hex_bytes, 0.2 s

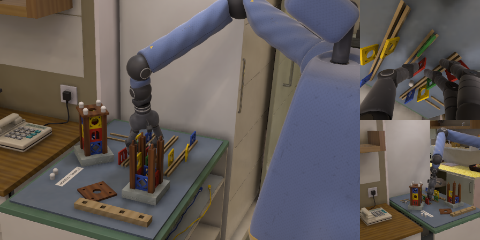R -93 865 1725, 9 98 19, -96 14 -25, 30, tips 0 -14 177, 15 57 178, -15 21 178. Base. Camera 930, 1 39 92, 100 -4 0

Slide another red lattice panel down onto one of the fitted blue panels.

800800800800800800D628008197F38008008008007687E6800800800
